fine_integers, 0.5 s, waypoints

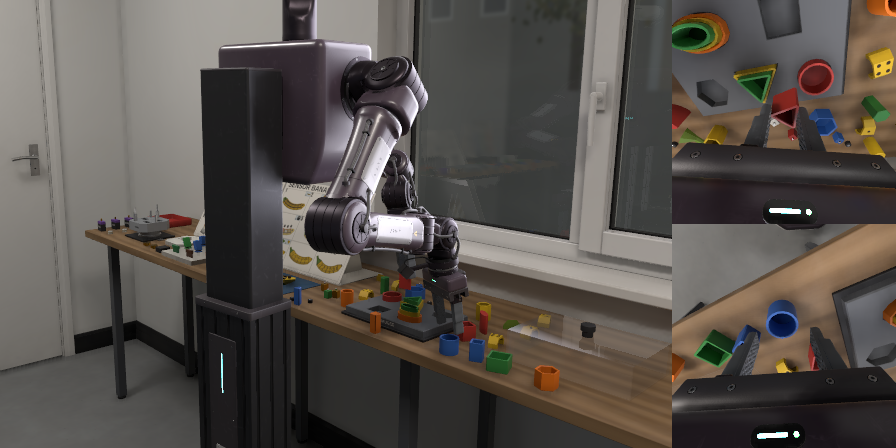R 260 -254 68, 16 -8 -98, 46 89 0, 61. L 432 -24 108, 16 -6 -98, 40 92 1, 29. Base. Camera -961 -956 556, 75 63 -19, 65 -76 1
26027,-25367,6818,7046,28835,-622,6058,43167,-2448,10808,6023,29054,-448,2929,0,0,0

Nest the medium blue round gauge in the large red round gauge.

25924,-25549,6452,7394,28770,-639,6058,40772,-6293,10149,9623,28134,-813,0,-2,1,-1
